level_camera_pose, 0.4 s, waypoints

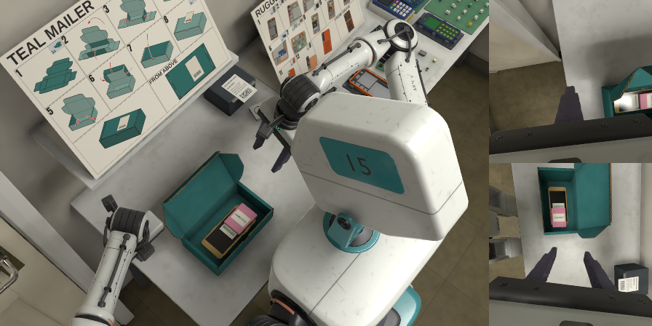R 57 1093 611, -22 97 -2, -59 -12 80, 65. L -249 1167 380, -10 99 9, 67 0 74, 0. Base. Camera 2100, 0 88 48, 100 0 0
R514773403478597498441488580065 L438792345490599509567500574000 B500500500

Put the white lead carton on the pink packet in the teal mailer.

R527788439487599501450492586065
